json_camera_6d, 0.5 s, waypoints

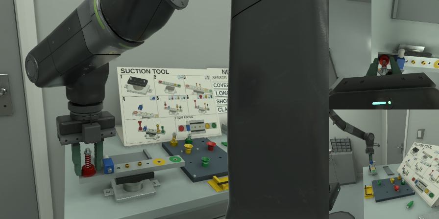R -173 129 494, -7 96 29, 83 -10 54, 33. Base. Camera 364, 7 -95 -29
{"arm": {"position": [-0.173, 0.129, 0.494], "rotation": [-0.550, -0.276, 0.788, 0.832, -0.102, 0.545], "gripper": 0.033}, "base": [0.000, 0.000, 0.000]}

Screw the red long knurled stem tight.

{"arm": {"position": [-0.172, 0.129, 0.495], "rotation": [0.432, -0.233, 0.871, 0.899, 0.188, -0.395], "gripper": 0.000}, "base": [0.000, 0.000, 0.000]}
